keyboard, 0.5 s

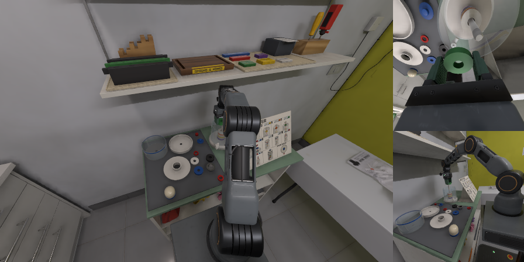R 153 504 641, 0 100 -1, 95 0 33, 54. Base. Camera 745, 0 68 73, 100 0 0

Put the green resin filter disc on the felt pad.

> d25 f4 w38 x10
